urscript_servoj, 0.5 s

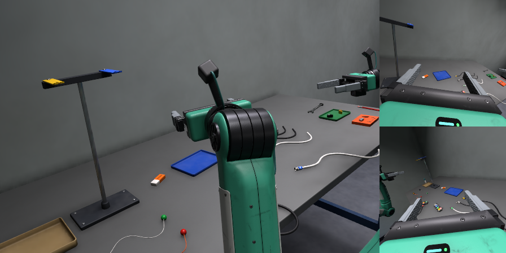R joints 20 26 12 125 -93 72 -20, 544 -226 1105, 54 84 -9, 83 -54 -11, 110. L joints 16 35 31 143 -115 76 9, 483 346 1177, 92 -39 -10, -38 -92 8, 110. Torso joints 598. Camera 17 700 1351, 78 -53 -33, -58 -81 -9
servoj([0.3464, 0.4548, 0.2074, 2.1839, -1.6305, 1.2571, -0.3425]) # right
rq_move(0) # right
servoj([0.2740, 0.6075, 0.5396, 2.4930, -2.0067, 1.3308, 0.1578]) # left
rq_move(0) # left
set_torso([0.598])

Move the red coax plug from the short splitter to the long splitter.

servoj([0.3729, 0.4434, 0.1643, 2.1552, -1.6134, 1.2630, -0.3662]) # right
servoj([0.2756, 0.6082, 0.5375, 2.4917, -2.0069, 1.3308, 0.1587]) # left
